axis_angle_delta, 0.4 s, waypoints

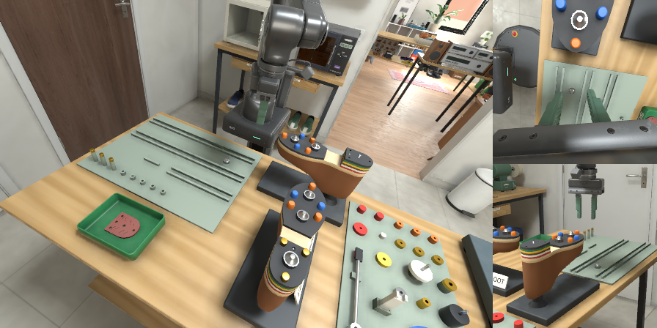R 433 131 229, -1 0 -100, 96 27 0, 38. Base. Camera 982 286 541, -72 -22 -66, -42 89 15

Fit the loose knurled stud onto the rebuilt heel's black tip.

position: 0.4 -7.6 -14.6; rotation: -0.05 -0.05 1.00 8.7
base: 0.0 0.0 0.0
